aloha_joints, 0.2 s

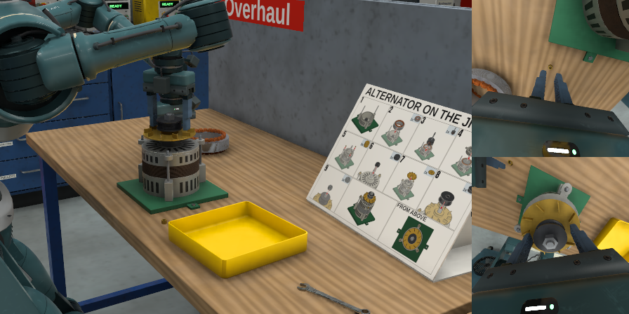R joints 103 11 -100 99 -78 80 -135, 391 24 172, 0 0 -100, 65 -76 0, 75. L joints 102 37 -124 100 -84 63 154, 460 184 62, 0 0 -100, -100 -9 0, 18. Torso joints 405. Base. Camera -105 -1289 547, 43 85 -31, 89 -45 1
[1.787, 0.644, -2.157, 1.744, -1.464, 1.102, 2.681, 0.16, 1.799, 0.197, -1.753, 1.731, -1.365, 1.404, -2.357, 0.68, 0.405, 0.000, 0.000, 0.000]

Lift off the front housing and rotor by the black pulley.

[1.787, 0.644, -2.157, 1.744, -1.464, 1.102, 2.681, 0.16, 1.799, 0.197, -1.753, 1.731, -1.365, 1.404, -2.356, 0.32, 0.405, 0.000, 0.000, 0.000]
